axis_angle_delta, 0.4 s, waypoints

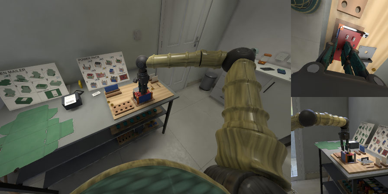R 718 -174 133, 0 0 -100, 98 22 0, 22. Camera 130 -25 617, 71 -21 -67, -28 -96 0

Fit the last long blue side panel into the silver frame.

position: 9.0 11.2 1.4; rotation: -0.97 0.23 -0.02 0.1
